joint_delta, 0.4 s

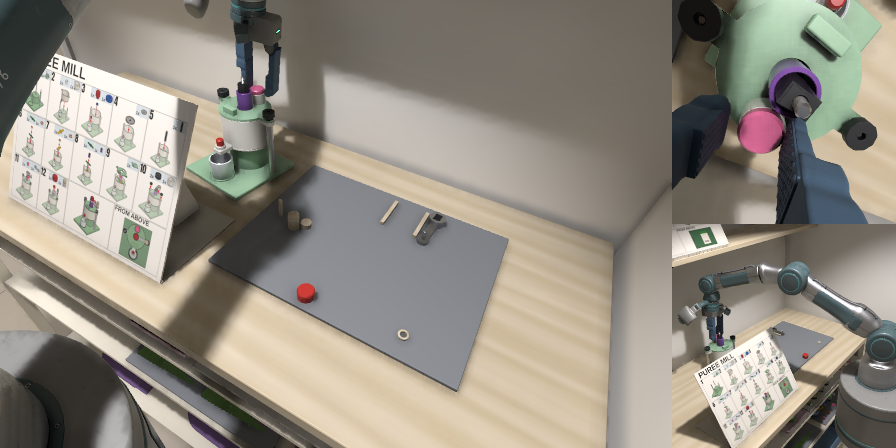R joints -19 55 51 5 72 3, 717 261 179, -1 8 -100, -25 97 8, 39. Torso joints 234. Base. Camera 113 -322 546, 64 36 -68, 54 -84 6

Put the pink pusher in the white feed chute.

R504486487499528498500 B500500500
